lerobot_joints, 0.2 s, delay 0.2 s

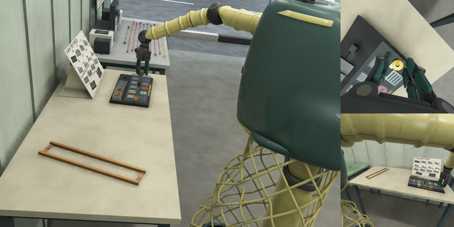R joints 89 37 51 50 -63 -60 -136, 926 -496 60, 0 -1 -100, -61 -79 1, 39. Torso joints 845. Base. Camera -5 1194 835, 33 -81 -48, -89 -44 13
{"j1.pos": 88.8, "j2.pos": 36.7, "j3.pos": 50.7, "j4.pos": 50.4, "j5.pos": -63.1, "j6.pos": -59.8, "j7.pos": -135.6, "grip.pos": 35, "t1.pos": 845.1, "forward.pos": 0.0, "left.pos": 0.0, "turn_left.pos": 0.0}

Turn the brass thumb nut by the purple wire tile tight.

{"j1.pos": 88.3, "j2.pos": 37.0, "j3.pos": 51.8, "j4.pos": 50.3, "j5.pos": -63.9, "j6.pos": -60.0, "j7.pos": -156.6, "grip.pos": 35, "t1.pos": 845.3, "forward.pos": -0.1, "left.pos": 0.0, "turn_left.pos": 0.0}
